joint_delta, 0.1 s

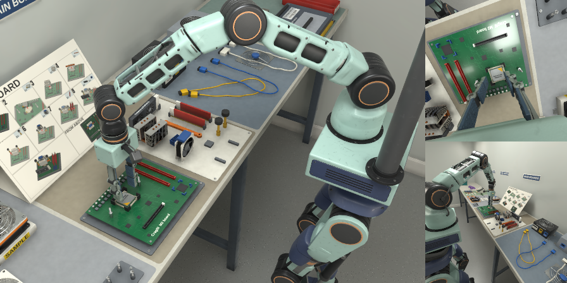R joints -30 57 15 68 -14 58 49, 518 389 71, -2 0 -100, 4 100 0, 47. Torso joints 425. Base. Camera -66 1013 1008, 34 -65 -68, -88 -47 2

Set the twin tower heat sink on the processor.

R540480504476550570527500 B500500500
